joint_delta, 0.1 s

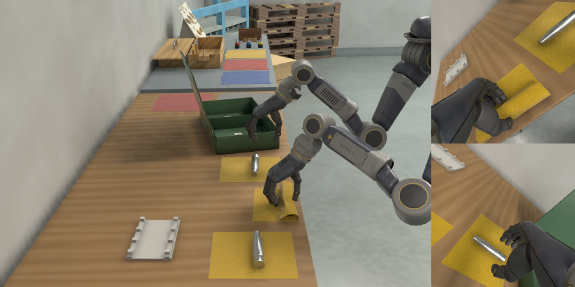R joints -23 42 16 92 -15 -95 1, 575 -116 952, -1 0 -100, 100 0 -1, 50, tips 15 14 124, 21 79 126, 4 79 125, -12 80 122, -28 81 109. L joints 34 48 -69 94 29 -86 39, 526 118 864, -14 1 -99, -99 6 14, 37, tips 14 -21 124, 21 -73 126, 4 -73 125, -12 -73 122, -28 -75 109. Torso joints 563. Base. Camera 621 1350 1542, 7 -92 -38, -100 -6 -4

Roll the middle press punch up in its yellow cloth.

R500500500500500500500501t500500500i500500500m500500500r500500500l501500500 L499501501499501499500499t501500500i500501500m500500500r500500500l500500500 B500500500
